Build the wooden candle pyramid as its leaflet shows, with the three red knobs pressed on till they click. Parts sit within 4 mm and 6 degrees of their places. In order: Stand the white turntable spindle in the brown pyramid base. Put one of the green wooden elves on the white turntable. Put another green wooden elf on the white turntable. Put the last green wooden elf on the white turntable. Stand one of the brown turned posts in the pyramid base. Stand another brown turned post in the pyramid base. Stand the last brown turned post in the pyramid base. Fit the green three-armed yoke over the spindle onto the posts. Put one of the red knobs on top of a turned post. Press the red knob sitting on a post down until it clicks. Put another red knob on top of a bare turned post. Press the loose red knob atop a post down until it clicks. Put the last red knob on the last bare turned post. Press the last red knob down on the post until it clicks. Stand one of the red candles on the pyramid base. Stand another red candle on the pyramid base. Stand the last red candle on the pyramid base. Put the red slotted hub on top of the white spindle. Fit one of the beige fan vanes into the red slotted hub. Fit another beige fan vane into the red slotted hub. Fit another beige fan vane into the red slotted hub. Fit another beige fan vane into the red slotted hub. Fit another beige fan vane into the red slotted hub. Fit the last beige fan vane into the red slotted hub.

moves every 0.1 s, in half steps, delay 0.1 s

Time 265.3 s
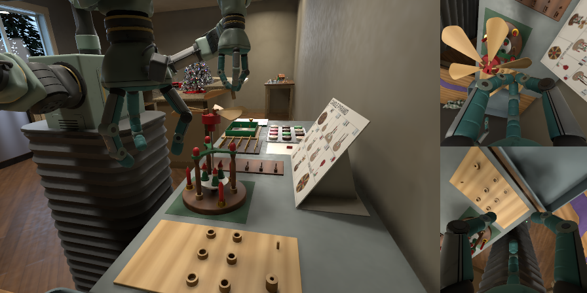C518 R470527335501600498400501494068t500458647i536521646m463521647e406482309 L507510421496599486573513567003t500512647i508496646m493496647e502476495

L429494483493406520500
L431508483495432516500
L439524484496460510500
L456534490
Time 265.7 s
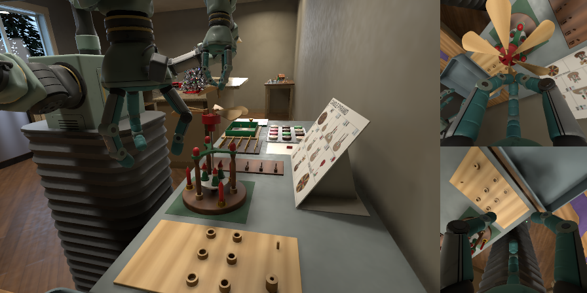C518 R470527335501600498400501494068t500458647i536521646m463521647e406482309 L496510417494598480534521592003t500512647i508496646m493496647e504482493

L472536495
L486532499
L492526502
L496520502
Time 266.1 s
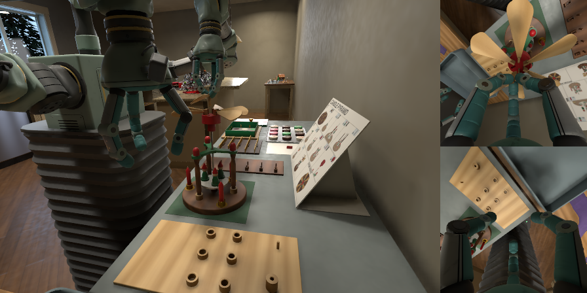C518 R470527335501600498400501494068t500458647i536521646m463521647e406482309 L492516416494598479529522593003t500512647i508496646m493496647e505487492

L498514504
hold
hold
hold
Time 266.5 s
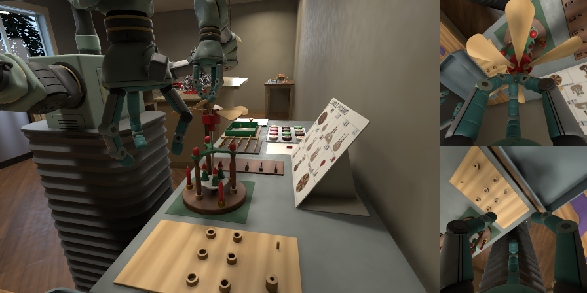C518 R470527335501600498400501494068t500458647i536521646m463521647e406482309 L492518416494598479530522593003t500512647i508496646m493496647e505489492

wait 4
L496498500502498500500
L494502498504498498500
L492504494504496498500
L492506492506496498500
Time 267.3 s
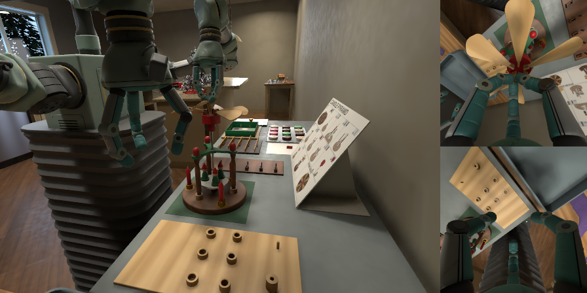C518 R470527335501600498400501494068t500458647i536521646m463521647e406482309 L491519416494598480529521594003t500512647i508496646m493496647e505488491

L492508492506496498500
L496508492
L498508494
L500506498
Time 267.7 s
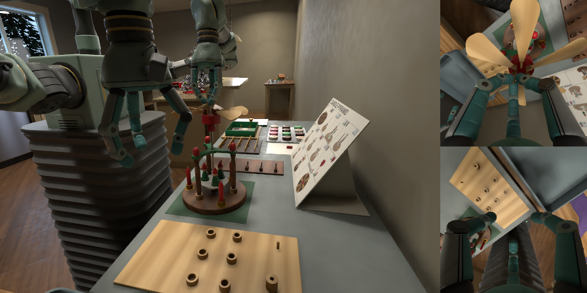C518 R470527335501600498400501494068t500458647i536521646m463521647e406482309 L491520414496598483527517595003t500512647i508496646m493496647e504488488

L500506500
L498506502
L498508504
L496510504498498500500
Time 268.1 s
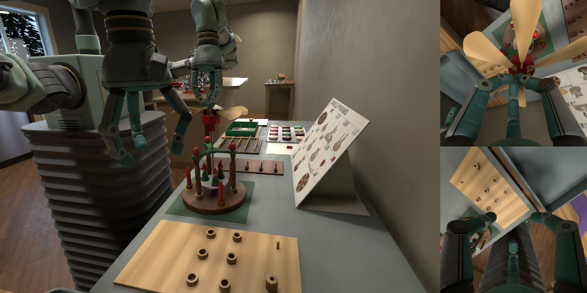C518 R470527335501600498400501494068t500458647i536521646m463521647e406482309 L491522413496598483527517595003t500512647i508496646m493496647e504489488

L498512504500496500500
L498512504500494500500
L498512504500492500500
L498514504
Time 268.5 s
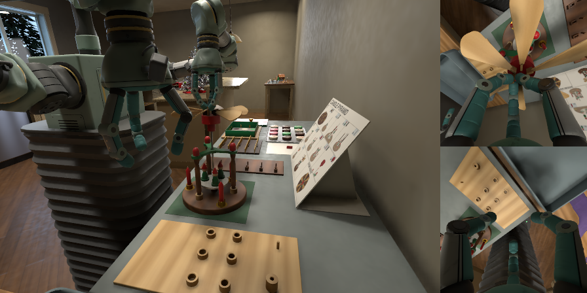C518 R470527335501600498400501494068t500458647i536521646m463521647e406482309 L491524414496598483525517595003t500512647i508496646m493496647e505490488

L498512504
hold
hold
L498500502i489501495
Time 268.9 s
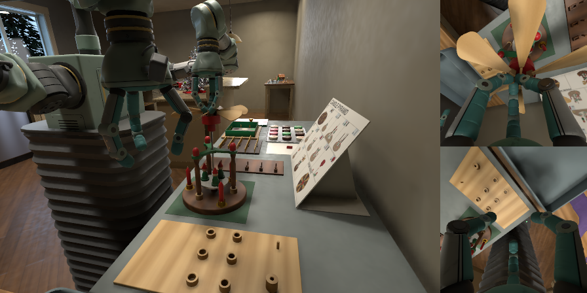C518 R470527335501600498400501494068t500458647i536521646m463521647e406482309 L491526414496598483523518596002t500511647i508496646m493496647e505492489

Lt500502500
hold
Lt500503501
Lt500504501
